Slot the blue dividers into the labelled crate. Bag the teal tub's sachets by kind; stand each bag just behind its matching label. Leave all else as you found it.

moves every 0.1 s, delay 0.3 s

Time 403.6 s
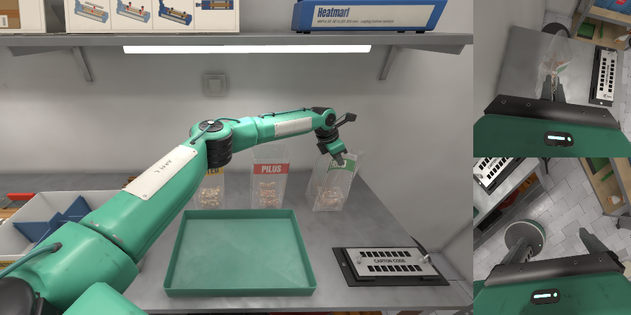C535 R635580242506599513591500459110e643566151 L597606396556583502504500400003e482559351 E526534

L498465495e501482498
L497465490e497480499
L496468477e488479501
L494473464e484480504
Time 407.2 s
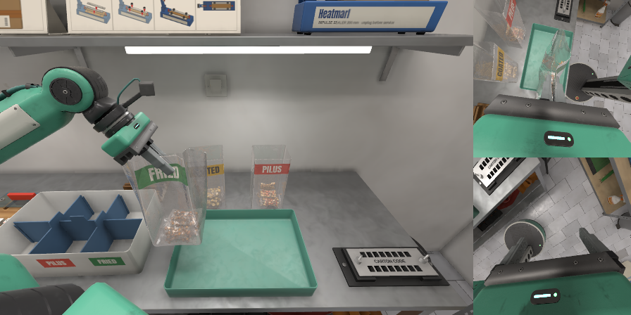C535 R636580242506599513591500459110e644566152 L460566333557582502503500400003e355562299 E526534

L443500501e495524469
L444500501e496519471
L446499500e498516476
L451500500
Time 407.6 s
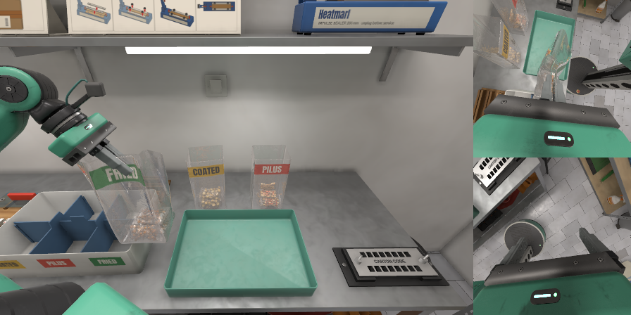C534 R636580242506599513591500459110e644565152 L437567333557582502503500400003e350574282 E526534

L463499500e498504484
L476499499e497496485
L486499499e497493488
L492499499e498494492
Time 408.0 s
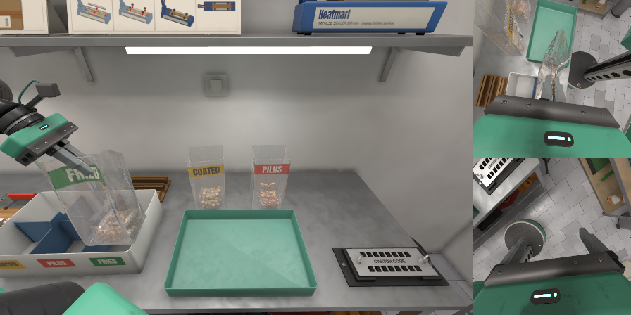C534 R636580242507599513591500459110e644565152 L416567334557582502503500400003e349581271 E526534

L496499500
hold
hold
hold
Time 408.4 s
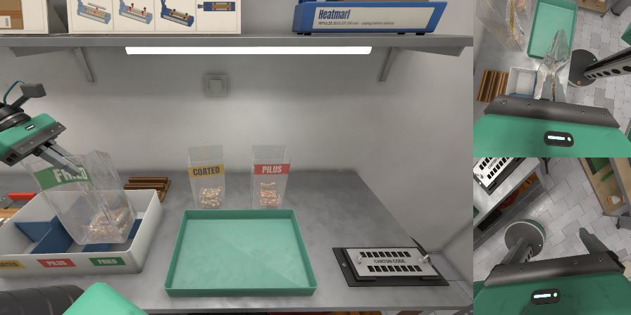C534 R636580243507599513591500459110e644565152 L411567333557582501503500400003e348580266 E526534

hold
hold
L501499499
hold
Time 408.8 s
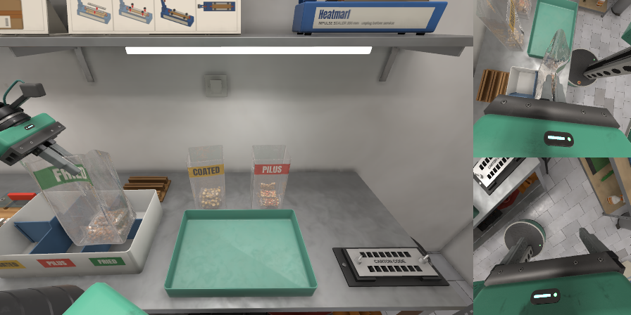C534 R636580242507599513591500459110e644565152 L411567334557582501503500400003e348579266 E526534

hold
hold
hold
hold
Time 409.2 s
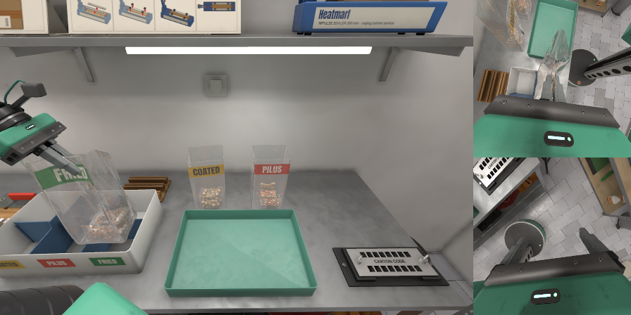C534 R636580242507599513591500459110e644565152 L411567334557582501503500400003e348579266 E526534

hold
hold
hold
hold
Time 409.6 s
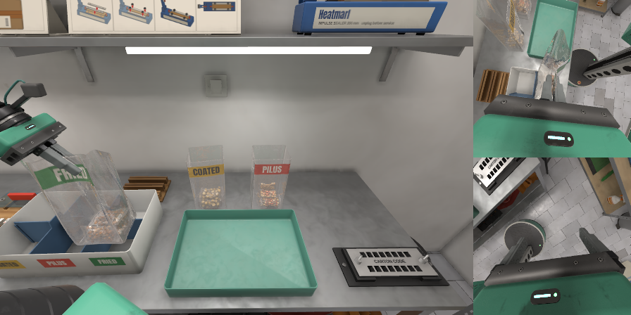C534 R636580242507599513591500459110e644565152 L411567334557582501503500400003e348579266 E526534

hold
hold
hold
hold
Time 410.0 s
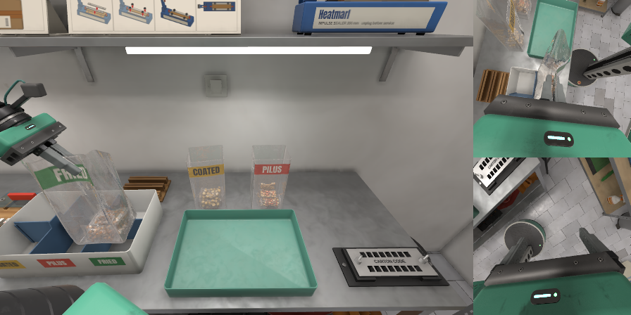C534 R636580242507599513591500459110e644565152 L411567334557582501503500400003e348579266 E526534

hold
hold
L500508499
L500516500
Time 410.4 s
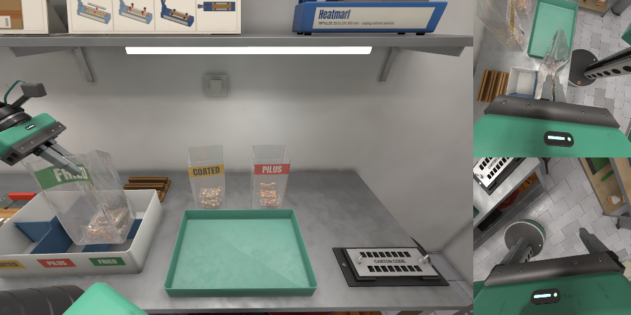C534 R636580242507599513591500459110e644565152 L411567334557582501503500400003e348579266 E526534

L501521499
L502522499
L498522498e501508487
L494523498e501509485
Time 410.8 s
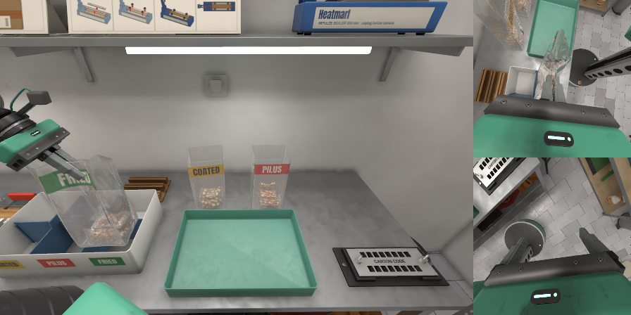C534 R636580242507599513591500459110e644565152 L411572334557582501503500400003e348580264 E526534

L497527499e501508485
L501531499e501507484
L502534499e502507485
L501535499e502507485
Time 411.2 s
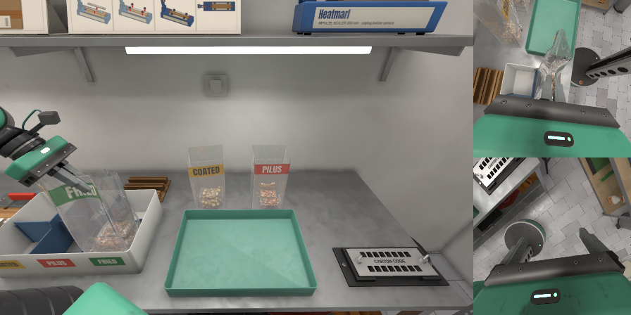C534 R636580242507599513591500459110e644565152 L410582334557582501503500400003e348583258 E526534

L500532499e502506487
L499528499e502504490
L499521499e501503491
L500514499e501502495
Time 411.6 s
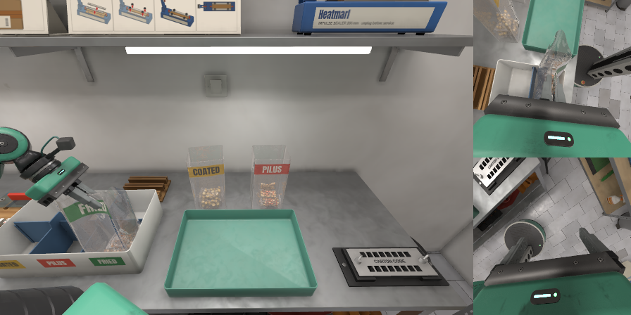C534 R636580242507599513591500459110e644565152 L411597334557582501503500400003e349586252 E526534

L500507499
L500502499500500500540
L500500499500500500540
L500499500500500500540
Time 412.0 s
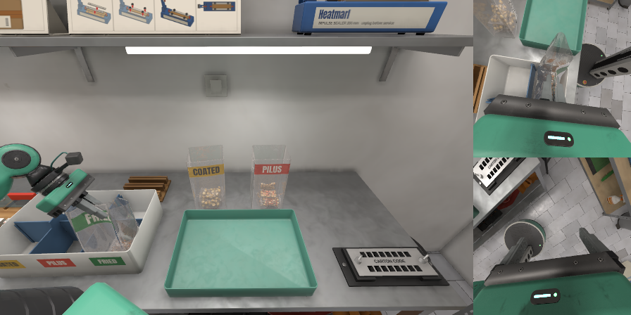C534 R636580243507599513591500459110e644566152 L411606334557582501503500400003e350587249 E526534

L500499500500500500540
L499499499500500500540
L499499499500500500527
hold
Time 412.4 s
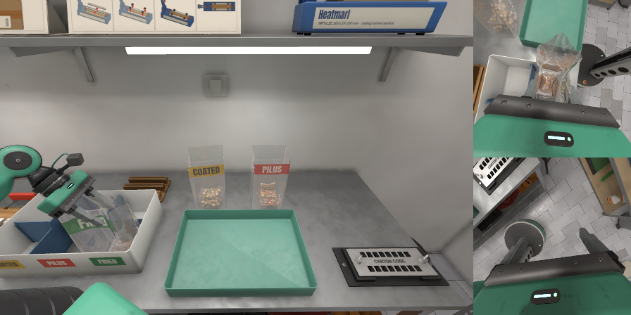C534 R636580243507599513591500459110e644565152 L411606334557582501503500400055e350587249 E526534

hold
hold
L500500499
hold
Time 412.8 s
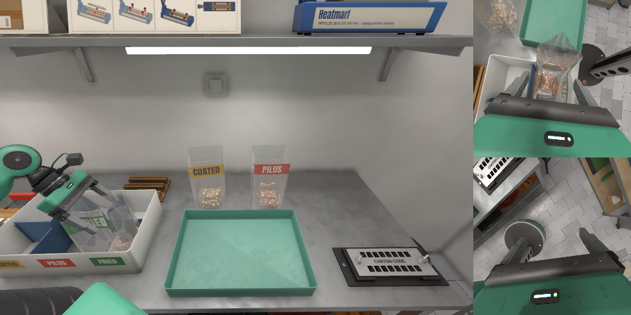C534 R636580242507599513591500459110e644565152 L411606334557582501503500400092e350587249 E526534

hold
L499497499
L496486499
L493474499
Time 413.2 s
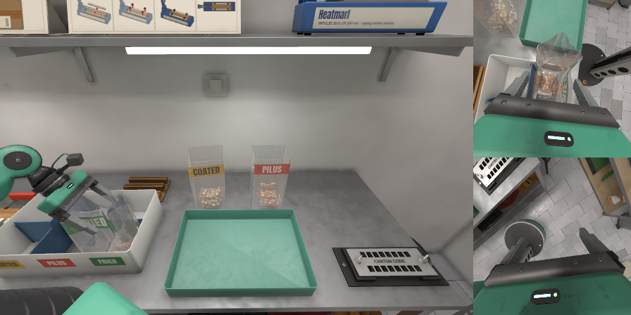C534 R636580242507599513591500459110e644565152 L411606334557582501503500400092e350587249 E526534

L492467500e498497508
L492467499e499498511
L491467499e499498512
L491470499
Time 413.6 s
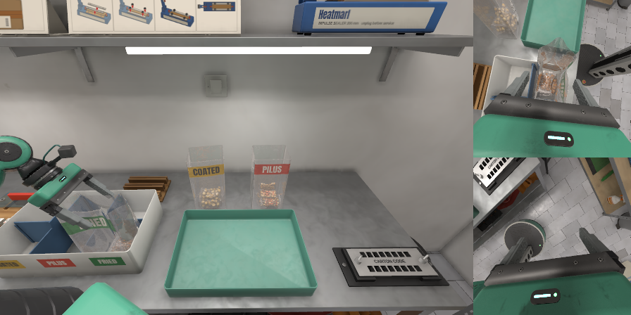C534 R636580243507599513591500459110e644565152 L409599334557582501503500400092e349586249 E526534

L495481499
hold
L500499499500500500500
hold
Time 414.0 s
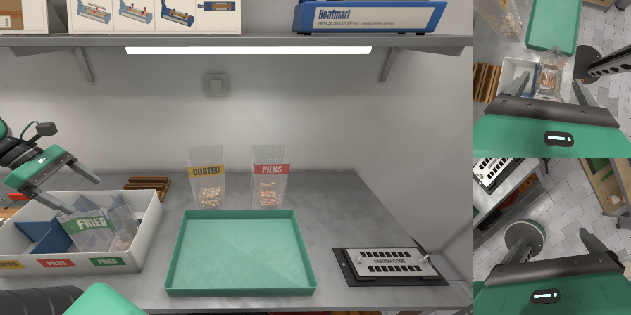C534 R636580242507599513591500459110e644566152 L405586334557582502503500400092e349585254 E526534

L501499500500500500518
L515499507
L535500516500500501500
L548501522500500502500
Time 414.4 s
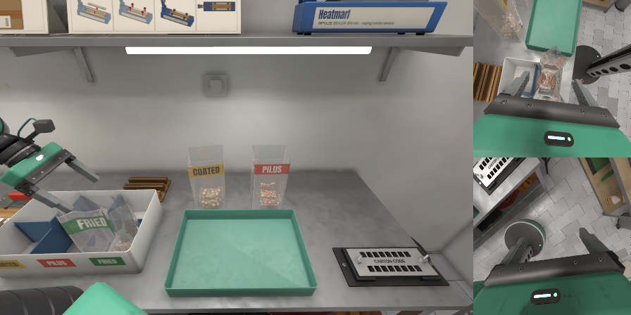C534 R636580242507599513591500459110e644565152 L405585334557582502503500400096e349584255 E526534

L552500524500500502500e501481545
L552499524e504481548
L551499523501500501500
L551500523501500502500
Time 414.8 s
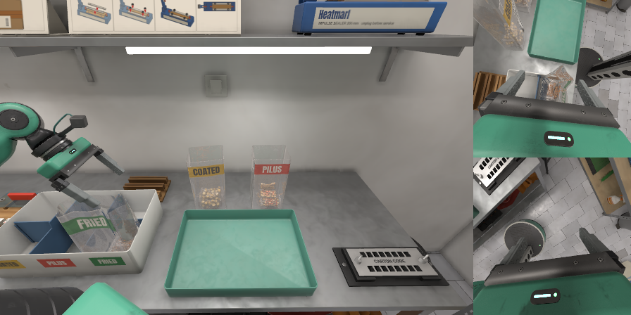C534 R636580242507599513591499459110e644566152 L421585341555584501503499400110e348579264 E526534

R500499499 L551500523
L551499523501499501500
L551499523501499501500
L551499523500500501500
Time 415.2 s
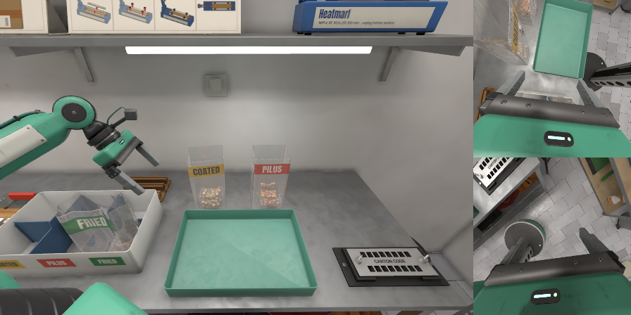C534 R636580242507599513591499459110e644565152 L443586352552585501502499400110e350569285 E526534

L551500524500500501500
L551500524501500501500e534478547
L551499524501500501500e538477545
L551498524501499502500
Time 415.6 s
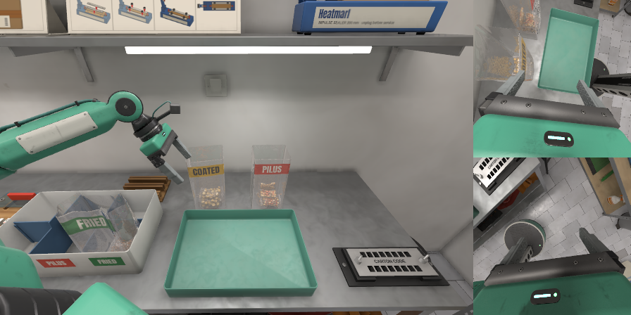C535 R636580242507599513591499459110e644565152 L464586362550586500503499400110e359559307 E526534

L551499523
L551499524501500501500
L550500524501500501500e548484533
L551499524501500501500
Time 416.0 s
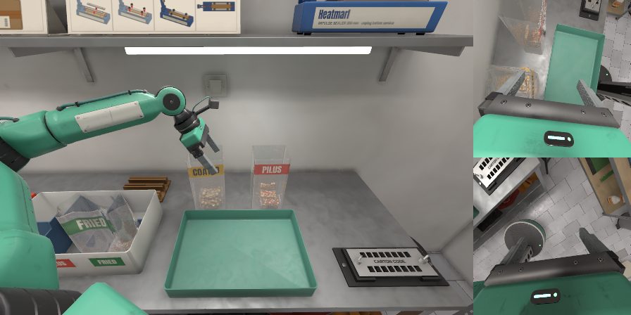C535 R636580242507599513591499459110e644566152 L486587372548588501503499400110e374550327 E526534

L551498524501500501500
L551499524500499502500
L550500524
L546499522501500501500e552495517
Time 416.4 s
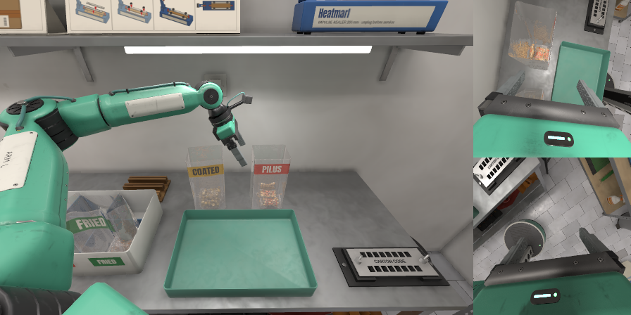C535 R636580242507599513591499459110e643566151 L508587383546589501502500400110e394544342 E526534

L539499520e548495513
L527498514
L513498507501499500500
L503498503
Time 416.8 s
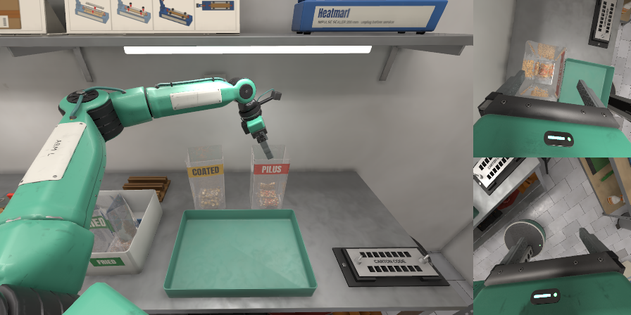C535 R636580242507599513591500459110e643566151 L528587392544590500502499400110e416541351 E526534

hold
hold
hold
hold
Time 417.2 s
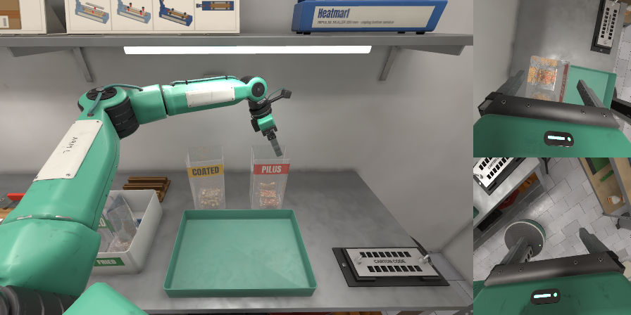C535 R636580242506599513591500459110e643566151 L534587396543590501503500400110e425540353 E526534

hold
L498499499
hold
L498498499
hold
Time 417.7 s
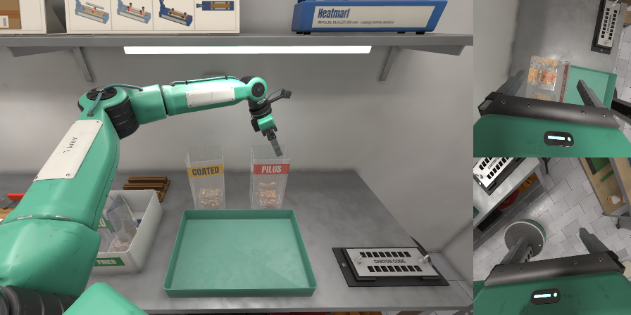C535 R636580242506599513591500459110e643566151 L534587396543590501503500400110e425541353 E526534

L498499500
hold
L499506501500501495500
L500515502500501489500
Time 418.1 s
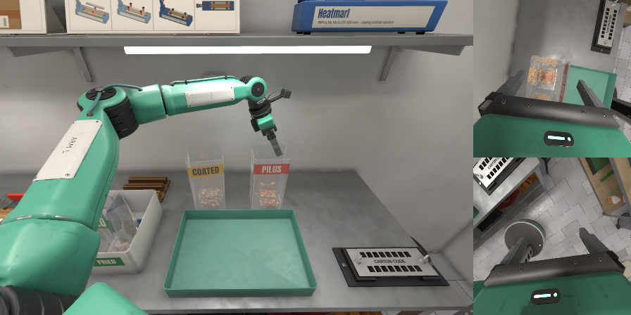C535 R636580242506599513591500459110e643566151 L534587396543590501503500400110e425540353 E526534

L499522503500501489500
L498523503500501492500
L500522501500500495500
L500523499e499510501
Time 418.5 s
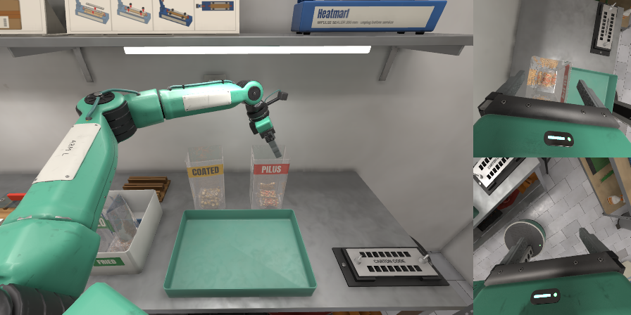C535 R636580242506599513591500459110e643566151 L534590396550587501502500400110e422544354 E526534

L499522499
L498520499
L498514499
L499505500500500500460
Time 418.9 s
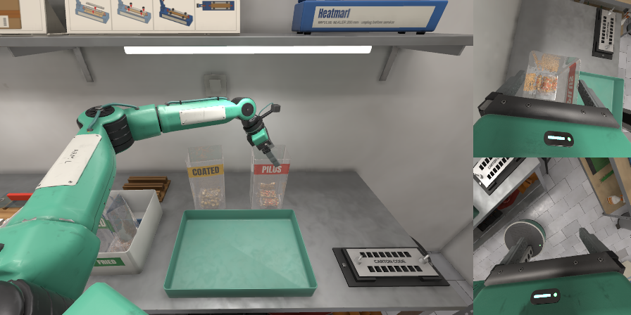C535 R636580242506599513591500459110e643566151 L534600397557582501502500400110e419552354 E526534

L499499500500500500460
L499498499500500500460
L499499499500500500490
L499500499500500500490
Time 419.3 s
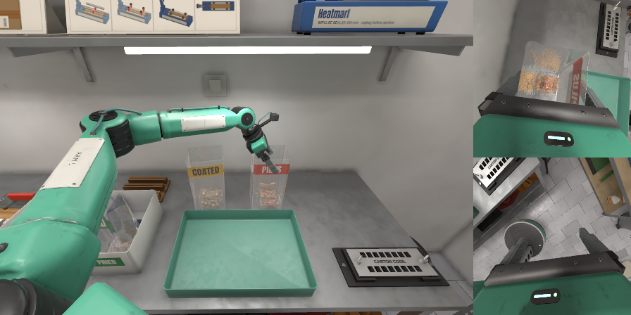C535 R636580242506599513591500459110e643566151 L534607397557582501502500400102e419554354 E526534

L499500499500500500490
L499498499500500500490
L499498499500500500490
L499499499500500500490
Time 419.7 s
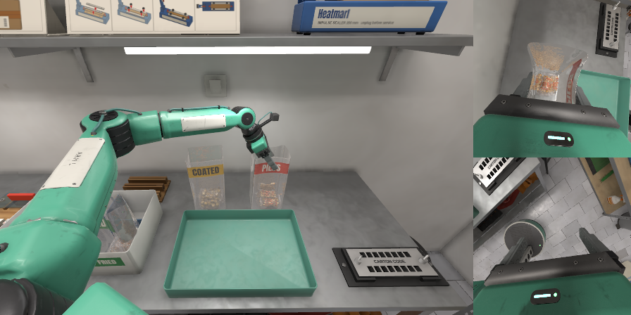C535 R636580242506599513591500459110e643566151 L534607397557582501502500400070e419554354 E526534

L499500500500500500490
L499500500500500500490
L499500499500500500490
L498499499501500500490
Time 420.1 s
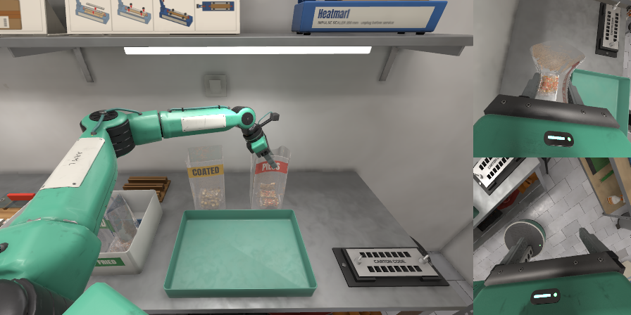C535 R636580242506599513591500459110e643566151 L534606397556583501502500400050e419554354 E526534

L498499499501500500490
L499499499500500499490
L499499499500500499490
L499499500500500500490
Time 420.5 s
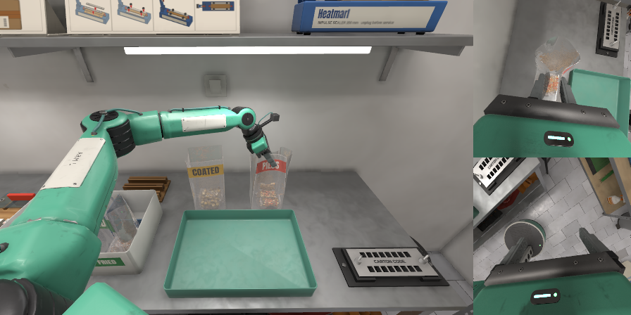C535 R636580242506599513591500459110e643566151 L534607397556583501502500400030e419554354 E526534

L499499500500500500495
L499499499500500500495
L499499499
hold
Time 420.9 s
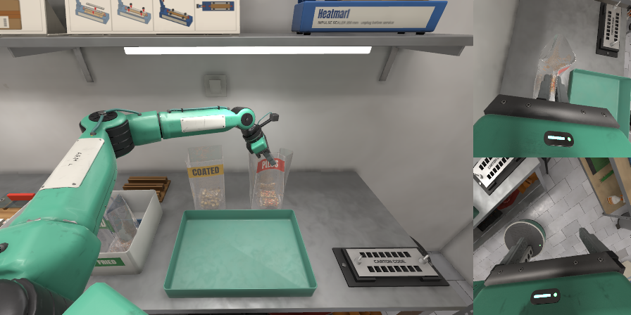C535 R636580242506599513591500459110e643566151 L534607397557582501502500400010e419554354 E526534

hold
L499486499
L499472498e501487499
L499464497e500483498
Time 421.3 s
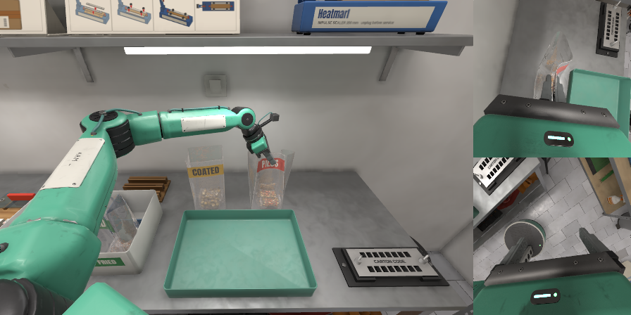C535 R636580242506599513591500459110e643566151 L534607397556583501502500400003e419554354 E526534

L499464495e500485498
L498465487e499486498
L498467478e494485496
L497474464e489484494
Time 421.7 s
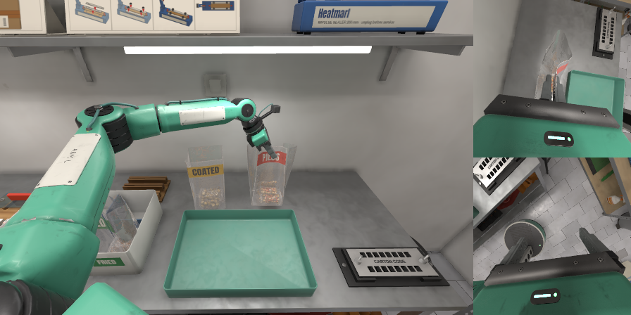C535 R636580242506599513591500459110e643566151 L534598396557582501502500400003e419550353 E526534

L497480452
L495484447
L493485447
L483486452e477490489
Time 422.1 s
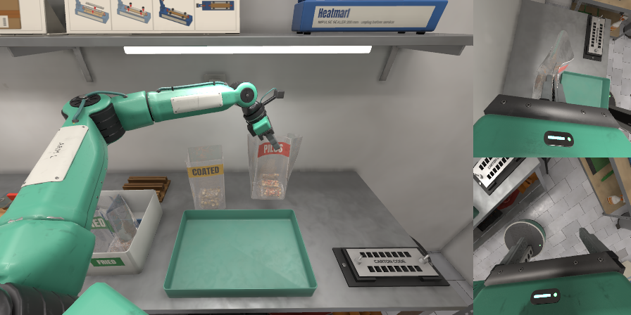C535 R636580242506599513591500459110e643566151 L534584387556583501502500400003e415543351 E526534

L471485458e468492485
L458486472e460502482
L449488485e455507478
L444491497
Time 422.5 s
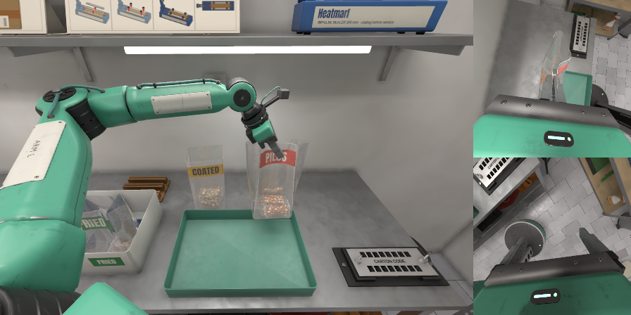C535 R636580242506599513591500459110e643566151 L531578366556583502502501400003e407538347 E526534

L444492503
L444493504
L444492504
L444492504
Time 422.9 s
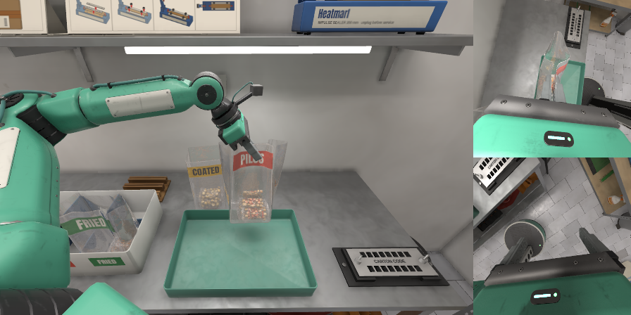C535 R636580242506599513591500459110e643566152 L511573358557582502502501400003e389540338 E526534

L444492504
L444492504
L443492505
L443494504
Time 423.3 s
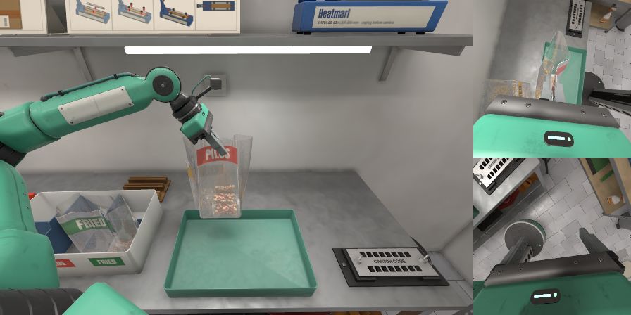C535 R636580242506599513591500459110e643566152 L488570359557582501502500400003e372548325 E526534

L444496503
L443497503
L443498503
L443499502499499500500
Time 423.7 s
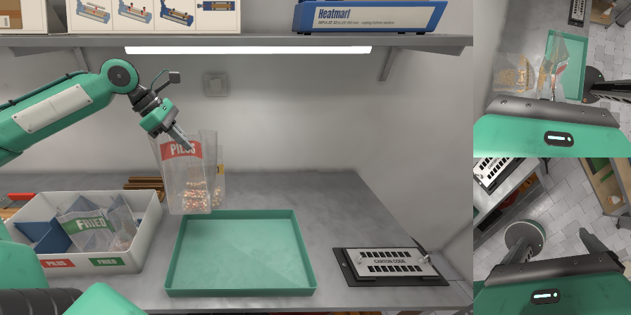C535 R636580242506599513591500459110e644566152 L465567361557582501502500400003e361556311 E526534

L444500502e490516475
L444500502e492518478
L444499502
L444499502
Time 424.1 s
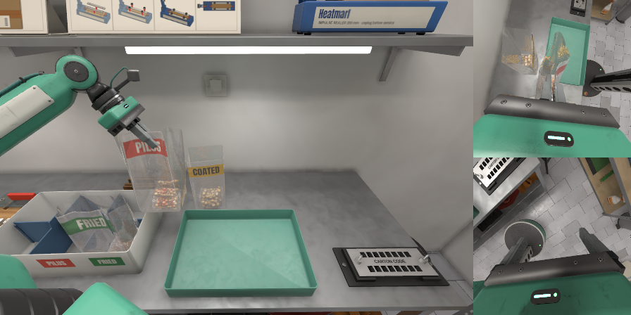C535 R636580242507599513591500459110e644565152 L441567362557582501502500400003e354562298 E526534

L444501501
L444500501
L444499501
L444499501e499506495
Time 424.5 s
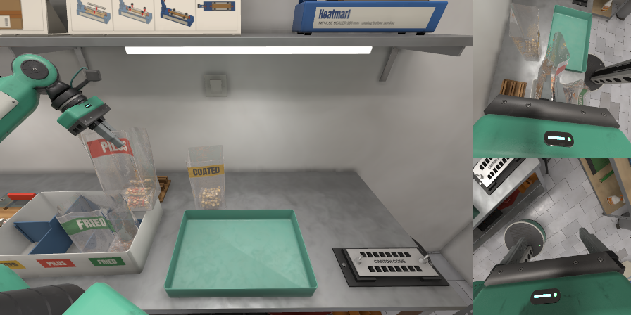C535 R636580242507599513591500459110e644565152 L418567363557582501503500400003e351569289 E526534

L444499501
L445499496e498499493
L449499488500500501500e495492484
L463499471e492492469
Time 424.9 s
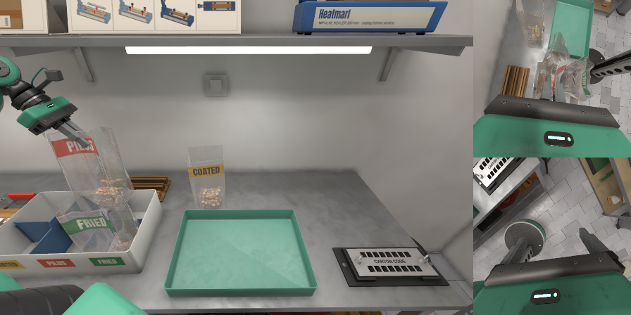C534 R636580242507599513591500459110e644565152 L394567363557582501503500400003e350571284 E526534

L480498455e491495455
L494497447e492493446
L501498448e495489443
L505498458e498486451
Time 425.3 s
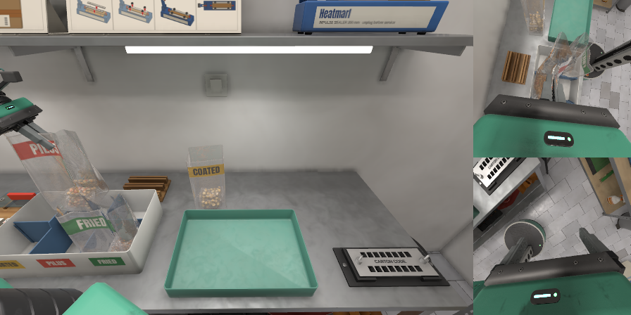C535 R636580242507599513591499459110e644565152 L374567358557582501503500400003e348570276 E526534

L507499471500500500500e500486462
L506500483e500487478
L503499492e502491489
L501499497e500495496
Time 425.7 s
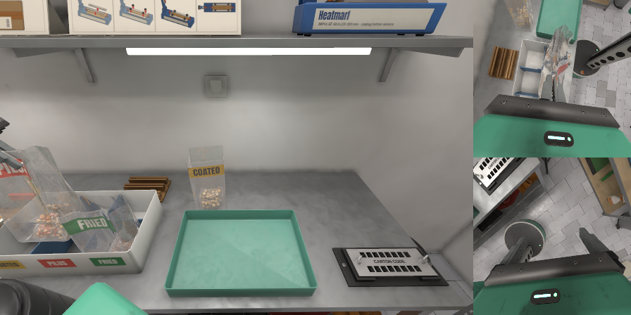C534 R636581243507599513591499459110e644566152 L373567338557582502503500400003e346566254 E526534

hold
hold
hold
hold
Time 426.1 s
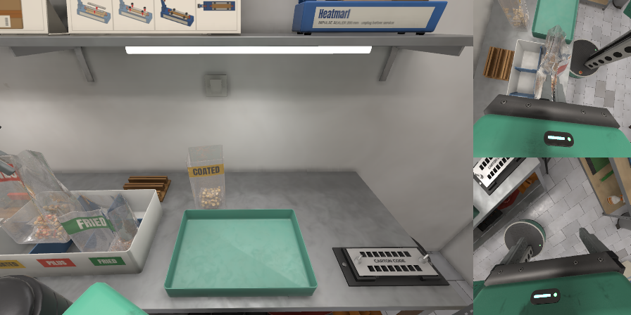C534 R636580243507599513591500459110e644565152 L375567333556582502503500400003e346562247 E526534

hold
L501499499
L502499499
hold
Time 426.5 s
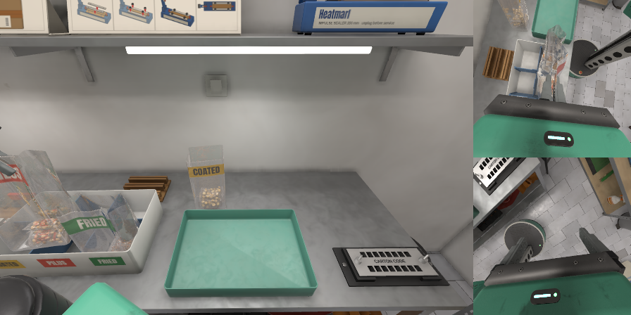C534 R636580243507599513591500459110e644565152 L375567333557582502503500400003e347562247 E526534

hold
hold
hold
hold
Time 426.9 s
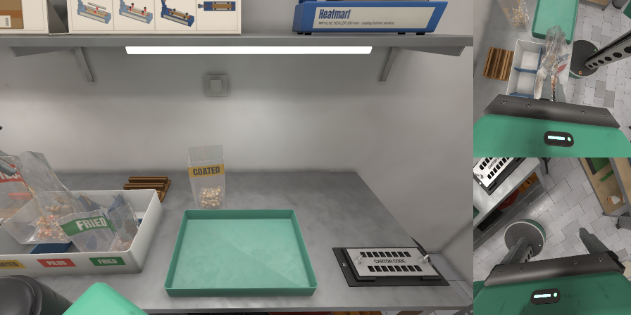C534 R636580243507599513591500459110e644565152 L376567333557582502503500400003e347562247 E526534

hold
hold
hold
hold
